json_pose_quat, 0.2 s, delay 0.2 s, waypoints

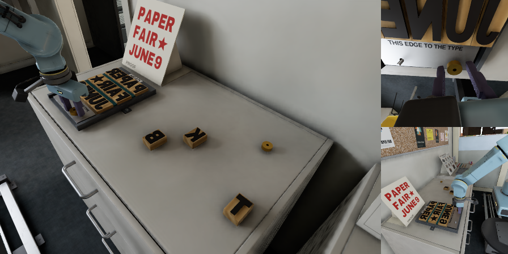R 433 333 34, 0 0 -100, 30 -95 0, 38. Base. Camera 305 -266 434, 53 52 -67, 71 -70 2
{"arm": {"position": [0.433, 0.333, 0.034], "rotation": [0.001, -0.988, -0.152, 0.000], "gripper": 0.038}, "base": [0.000, 0.000, 0.000]}

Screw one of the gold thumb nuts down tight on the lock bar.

{"arm": {"position": [0.422, 0.321, 0.034], "rotation": [0.002, -0.817, -0.576, 0.000]}}
